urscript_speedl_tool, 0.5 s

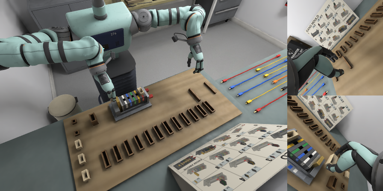R -139 488 354, 0 100 0, 46 0 -89, 20, tips 13 16 104, 13 60 105, 5 37 53. L 236 480 518, 0 100 1, -46 -1 89, 35, tips 12 -16 104, 18 -63 106, 4 -64 106. Camera 646, 0 81 59, 100 1 0

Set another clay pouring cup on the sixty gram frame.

speedl(in_tool([0.211, -0.011, 0.019, 0.00, 0.00, 0.00]), a=5) # right
rq_move(241) # right
set_thumb([0.002, 0.002, 0.000]) # right
set_index([0.000, 0.000, 0.000]) # right
set_middle([0.000, 0.000, 0.000]) # right
speedl(in_tool([-0.002, 0.000, 0.001, 0.00, 0.00, 0.00]), a=5) # left
rq_move(142) # left
set_thumb([0.000, 0.000, 0.000]) # left
set_index([0.000, 0.000, 0.000]) # left
set_middle([0.000, 0.000, 0.000]) # left
